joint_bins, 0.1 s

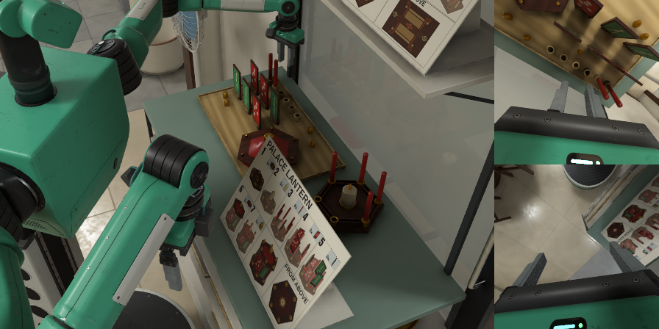R joints 100 47 -65 116 -69 114 -104, 455 -207 1308, 0 0 -100, 0 100 0, 110. L joints 106 101 -110 82 88 -85 44, 361 786 1036, 1 0 -100, -89 46 -1, 29. Torso joints 742. Base. Camera 733 -708 2064, -23 68 -70, 95 31 -2

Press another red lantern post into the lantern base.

128 128 128 128 128 128 128 255 126 129 129 117 130 129 120 67 128 128 128 128
